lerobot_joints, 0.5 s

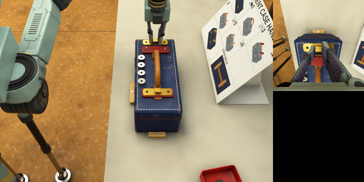R joints -83 108 76 96 70 102 -102, 647 262 953, 0 0 -100, 100 -8 0, 20. Torso joints 577. Base. Camera 521 -524 1639, 4 62 -78, 100 -8 -1
{"j1.pos": -82.7, "j2.pos": 108.1, "j3.pos": 75.9, "j4.pos": 95.6, "j5.pos": 70.4, "j6.pos": 101.7, "j7.pos": -102.4, "grip.pos": 16, "t1.pos": 577.1, "forward.pos": 0.0, "left.pos": 0.0, "turn_left.pos": 0.0}

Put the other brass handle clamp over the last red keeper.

{"j1.pos": -82.5, "j2.pos": 108.8, "j3.pos": 75.3, "j4.pos": 95.2, "j5.pos": 69.7, "j6.pos": 102.2, "j7.pos": -102.6, "grip.pos": 11, "t1.pos": 577.2, "forward.pos": 0.0, "left.pos": 0.0, "turn_left.pos": 0.0}
